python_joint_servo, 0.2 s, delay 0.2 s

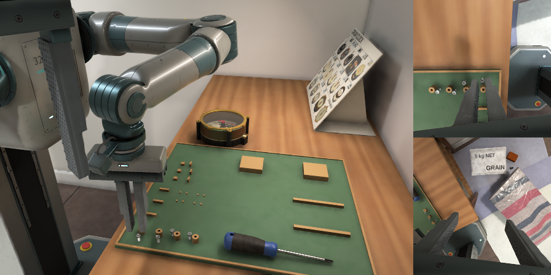R joints 150 71 -116 105 -63 115 -108, 428 -487 347, 0 0 -100, -58 -81 0, 92. L joints 94 -14 -93 97 -86 86 29, 390 -224 55, 0 1 -100, -99 -14 0, 13. Torso joints 618. Base. Camera 626 -665 508, -19 86 -48, 98 21 0
right.servo_j([2.622, 1.239, -2.024, 1.838, -1.103, 2.012, -1.890])
right.gripper.move(0.092)
left.servo_j([1.644, -0.248, -1.627, 1.691, -1.507, 1.492, 0.505])
left.gripper.move(0.013)
torso.move(0.618)
base.move(0.000, 0.000, 0.000)

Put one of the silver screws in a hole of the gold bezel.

left.servo_j([1.632, -0.245, -1.639, 1.699, -1.524, 1.478, 0.510])
left.gripper.move(0.016)
